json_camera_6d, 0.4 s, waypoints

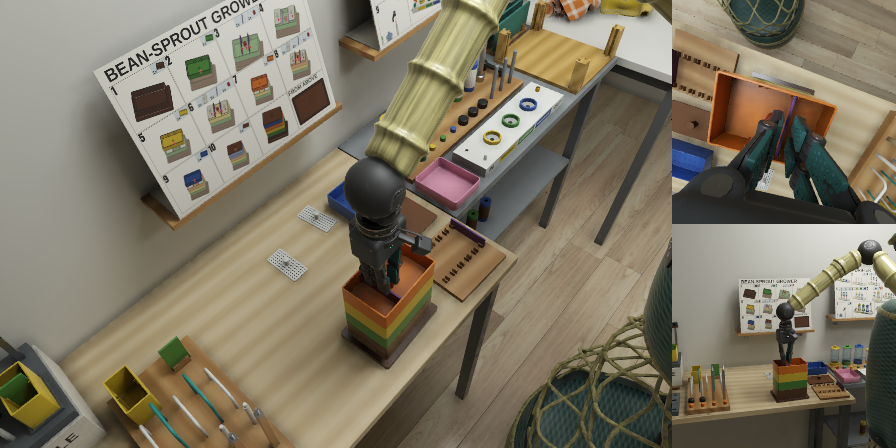R 79 90 912, 11 61 78, -65 64 -41, 14. Base. Camera 1767, -8 -63 -77
{"arm": {"position": [0.079, 0.090, 0.912], "rotation": [0.751, 0.464, -0.470, -0.652, 0.638, -0.411], "gripper": 0.014}, "base": [0.000, 0.000, 0.000]}

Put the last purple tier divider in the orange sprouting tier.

{"arm": {"position": [0.117, 0.043, 0.924], "rotation": [0.745, 0.471, -0.473, -0.658, 0.633, -0.407], "gripper": 0.014}, "base": [0.000, 0.000, 0.000]}
